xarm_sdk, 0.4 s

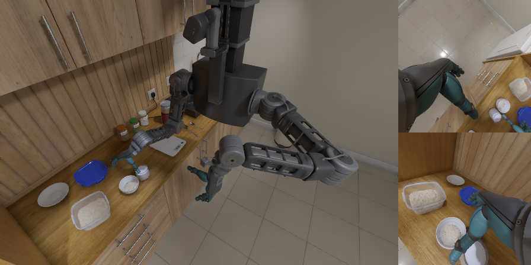R 486 -316 1059, 28 10 -96, 33 -95 0, 96, tips 15 -28 113, 21 123 112, 4 124 113, -13 123 111. L 474 120 1272, -3 -80 -60, -35 -55 76, 96, tips 15 12 123, 21 -106 124, 4 -106 125, -13 -107 122. Base. Camera 784 337 1857, -63 -40 -66, -53 85 0
right.set_servo_cartesian([486.1, -315.5, 1058.6, -179.8, -17.0, 19.0])
right.set_gripper_position(850)
right.move_thumb(15.2, -28.5, 113.1)
right.move_index(21.0, 123.0, 112.4)
right.move_middle(3.9, 124.4, 112.8)
right.move_ring(-12.6, 123.3, 111.1)
left.set_servo_cartesian([473.7, 120.5, 1272.1, 128.2, -15.7, -13.8])
left.set_gripper_position(850)
left.move_thumb(15.0, 12.0, 123.1)
left.move_index(21.1, -105.7, 124.2)
left.move_middle(4.0, -106.3, 125.3)
left.move_ring(-12.5, -106.9, 121.5)
base.move(0.0, 0.0, 0.0)

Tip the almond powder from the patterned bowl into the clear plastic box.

right.set_servo_cartesian([496.6, -312.6, 994.8, -179.8, -17.0, 19.0])
right.move_thumb(15.2, -27.8, 113.8)
right.move_index(21.0, 117.9, 116.7)
right.move_middle(3.9, 118.7, 118.5)
right.move_ring(-12.6, 118.9, 114.7)
left.move_index(21.1, -105.6, 124.2)
left.move_middle(4.0, -106.2, 125.3)
